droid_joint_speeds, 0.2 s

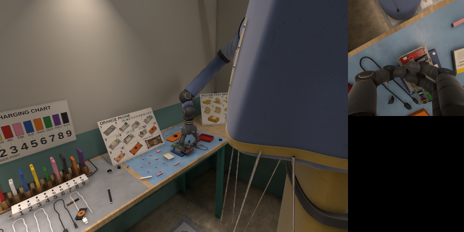R joints 63 75 -107 119 -53 -26 95, 430 -473 35, 0 0 -100, 85 53 0, 0, tips 0 -12 158, 15 10 160, -15 8 159. Torso joints 920. Base. Camera 155 648 676, 30 -89 -33, -95 -30 -5

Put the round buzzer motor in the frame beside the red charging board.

[0.00, 0.00, 0.00, 0.00, 0.00, 0.00, 0.00, 0.98, 0.000, -0.022, 0.004, 0.000, 0.019, 0.004, 0.000, 0.013, -0.001, 0.000, 0.000, 0.000, 0.00]
